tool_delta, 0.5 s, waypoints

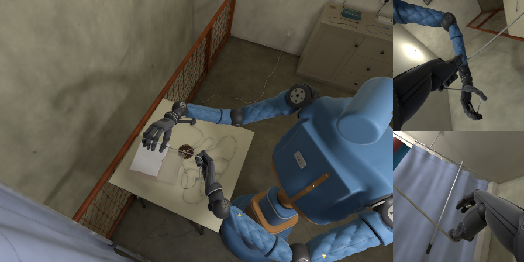R -135 885 463, -30 44 -85, -40 -86 -31, 58, tips 18 10 124, 27 84 125, 6 84 124, -16 84 121. L 1 898 413, -86 0 51, -51 0 -86, 0, tips 65 -96 79, 25 -54 81, 6 -55 85, -14 -52 83. Camera 2377, 2 85 52, 100 -3 0

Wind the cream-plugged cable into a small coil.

R506383477543505487501t497498499i500500500m500499500r500501500 L499500499500499500500t499500500i500500500m500499500r500500499
